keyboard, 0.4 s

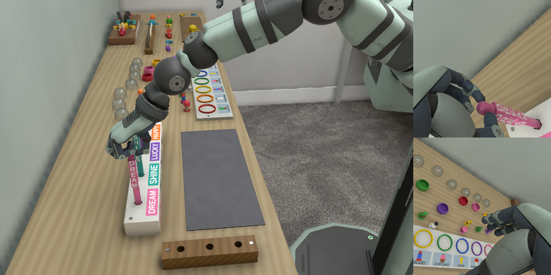R 83 269 1216, 0 100 0, -89 0 46, 81, tips 13 -10 103, 18 89 104, 3 90 105, -11 90 102. L -162 433 591, 0 100 0, 95 0 30, 9, tips 15 -24 90, 15 -54 91, 5 -36 59, -8 -34 52. Base. Camera 600, -1 54 84, 100 1 0

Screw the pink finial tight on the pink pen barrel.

L> x9 thumb -1 -7 -2 index 1 9 -2 middle 0 0 1 ring 0 0 1
